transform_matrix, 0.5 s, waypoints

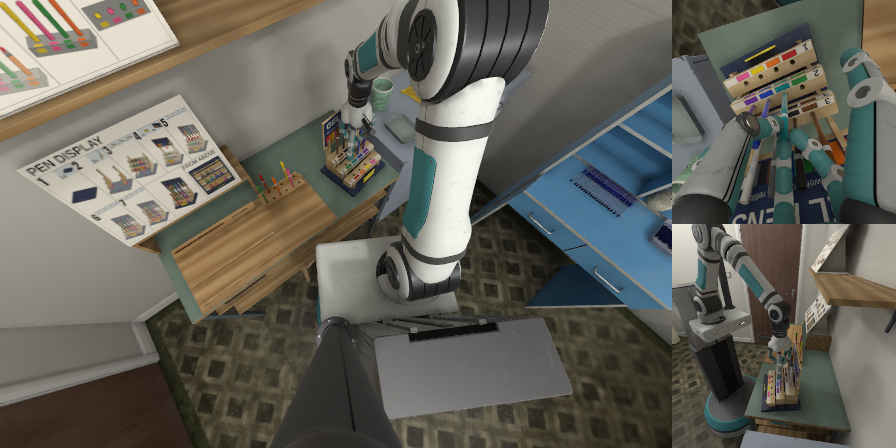R 572 50 1069, 2 -1 -100, 60 80 1, 12, tips 0 -14 147, 89 -29 145, 9 11 147, -8 11 147, -89 -29 145. Base. Camera -2 181 1706, 36 -4 -93, -11 -99 0
matrix: -0.802 0.596 0.024 0.572 0.596 0.803 -0.009 0.050 -0.025 0.007 -1.000 1.069; gripper: 0.012; thumb: 0.000 -0.014 0.147; index: 0.089 -0.029 0.145; middle: 0.009 0.011 0.147; ring: -0.008 0.011 0.147; little: -0.089 -0.029 0.145
base: 0.000 0.000 0.000

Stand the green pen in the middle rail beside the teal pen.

matrix: -0.802 0.596 0.024 0.572 0.596 0.803 -0.009 0.051 -0.025 0.007 -1.000 1.074; gripper: 0.015; thumb: 0.000 -0.015 0.147; index: 0.110 -0.036 0.131; middle: 0.010 0.013 0.147; ring: -0.009 0.013 0.147; little: -0.110 -0.036 0.131
